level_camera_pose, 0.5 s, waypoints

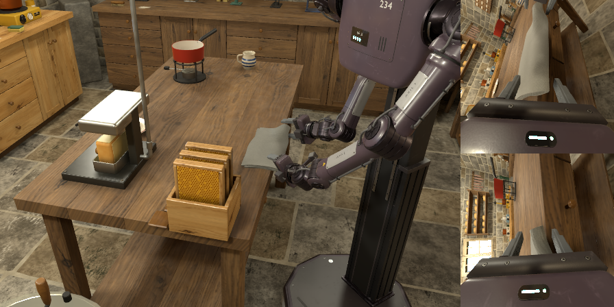R 235 829 1526, -60 34 72, 40 91 -10, 60. L 166 848 1280, -34 35 88, 51 85 -14, 70. Camera 1681, 0 53 85, 100 0 0
R559707632440534572540591490060 L541712570466535588551585486070

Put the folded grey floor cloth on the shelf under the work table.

R561707631440534572540591490060 L541712570466534588552584487070
